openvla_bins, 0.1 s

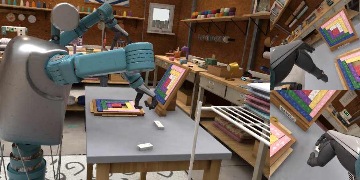R 49 96 1169, -10 96 26, 97 4 23, 19, tips 17 23 106, 17 71 107, 6 43 74. L -79 -231 1397, -8 97 23, -87 4 -48, 96, tips 15 12 123, 21 -106 124, 4 -106 125. Base. Camera 411, 8 -97 -23

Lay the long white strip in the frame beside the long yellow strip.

139 135 120 128 128 128 52 128 128 128 128 128 128 128 128 128 128 128 128 128 128 128 255 128 128 128 128 128 128 128 128 128 128 128 128
